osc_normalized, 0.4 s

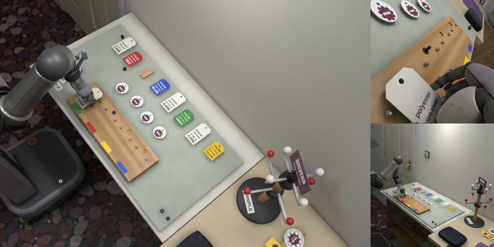R 359 -142 57, 8 -1 -100, -1 -100 1, 34, tips 12 7 104, 12 71 105, 5 37 60, -8 34 53. Base. Camera 117 -827 1314, 35 26 -90, 76 -64 11

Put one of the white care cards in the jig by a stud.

[-0.001, -0.006, -0.049, 0.000, 0.000, 0.000, 0.24, 0.000, 0.000, 0.000, 0.000, 0.000, 0.000, 0.000, 0.000, 0.000, 0.000, 0.000, 0.000, 0.000, 0.000, 0.000]
